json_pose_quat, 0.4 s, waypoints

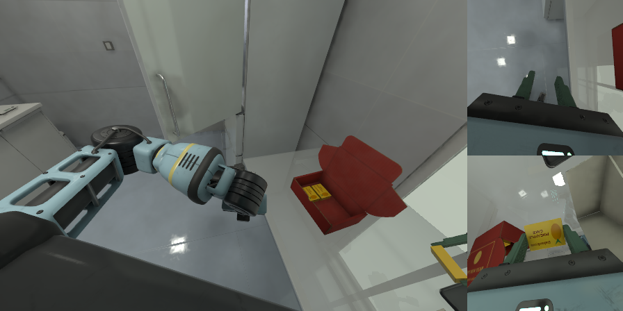R 369 -479 141, -6 51 -86, -98 -18 -3, 68. L 388 56 144, 39 6 -92, 14 -99 -1, 41. Base. Head 14 40. Camera 118 20 595, 74 19 -65, 24 -97 0
{"right": {"position": [0.369, -0.479, 0.141], "rotation": [0.181, -0.742, 0.616, 0.194], "gripper": 0.068}, "left": {"position": [0.388, 0.056, 0.144], "rotation": [0.018, -0.977, -0.069, -0.199], "gripper": 0.041}, "base": [0.000, 0.000, 0.000], "head": [0.245, 0.705]}

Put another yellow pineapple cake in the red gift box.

{"right": {"position": [0.419, -0.335, 0.185], "rotation": [0.123, -0.743, 0.645, 0.130], "gripper": 0.067}, "left": {"position": [0.387, 0.056, 0.144]}, "head": [0.247, 0.705]}
